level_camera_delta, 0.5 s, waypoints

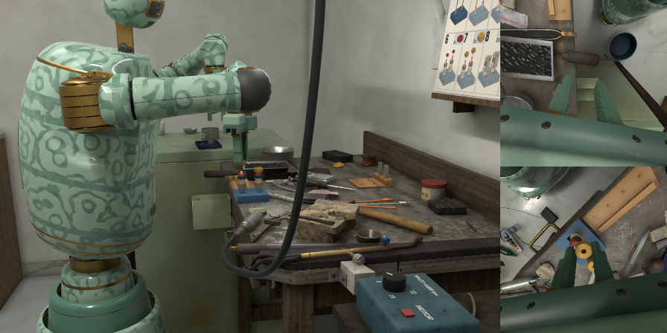R -30 265 1304, 2 100 -1, 38 0 92, 23. L -108 180 1526, -1 100 0, -100 -1 10, 32. Base. Camera 376, -1 22 98, 100 2 0

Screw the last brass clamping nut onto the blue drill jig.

R502504484499440501491 L500500500 B500500500
